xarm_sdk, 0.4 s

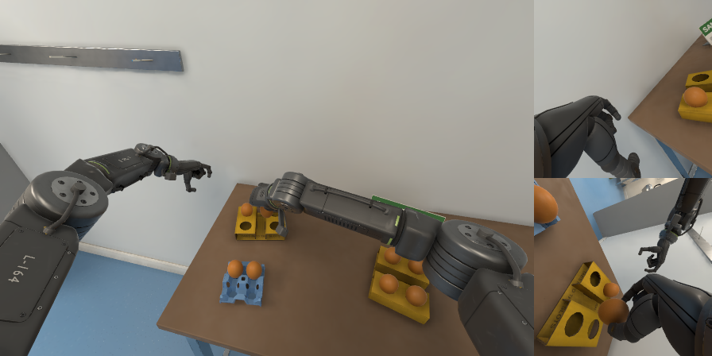R 627 59 118, 55 -17 -82, 29 96 0, 21, tips 13 17 104, 13 63 106, 5 38 53, -8 35 47, -18 35 42. L 728 285 110, 12 -27 -96, -84 48 -24, 38, tips 12 -5 96, 13 -74 97, 5 -37 63, -8 -34 56, -18 -33 50. Base. Camera 143 10 570, 81 8 -58, 10 -100 0
right.set_servo_cartesian([626.7, 58.9, 117.8, -179.8, 34.9, 163.1])
right.set_gripper_position(220)
right.move_thumb(12.7, 16.8, 104.5)
right.move_index(12.7, 62.6, 105.6)
right.move_middle(5.2, 38.0, 53.0)
right.move_ring(-8.0, 35.2, 47.1)
right.move_little(-18.2, 35.4, 42.4)
left.set_servo_cartesian([727.6, 285.4, 110.0, -166.1, -9.7, -122.2])
left.set_gripper_position(398)
left.move_thumb(12.4, -4.9, 95.9)
left.move_index(12.5, -73.9, 96.9)
left.move_middle(5.1, -36.6, 62.9)
left.move_ring(-8.2, -33.7, 55.9)
left.move_little(-18.3, -32.9, 50.5)
base.move(0.0, 0.0, 0.0)

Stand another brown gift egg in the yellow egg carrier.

right.set_servo_cartesian([689.7, 38.7, 92.2, -179.9, 35.2, 157.2])
right.set_gripper_position(60)
right.move_thumb(13.6, 29.3, 102.3)
right.move_index(14.0, 50.0, 103.3)
right.move_middle(5.2, 37.5, 53.5)
right.move_ring(-8.1, 34.4, 47.9)
right.move_little(-18.0, 35.4, 42.3)
left.set_servo_cartesian([727.6, 285.4, 109.8, -166.1, -9.7, -122.2])
left.set_gripper_position(401)
left.move_index(12.6, -74.1, 96.9)
left.move_middle(5.6, -36.6, 62.7)
left.move_ring(-8.3, -33.1, 55.3)
left.move_little(-18.2, -32.9, 50.5)
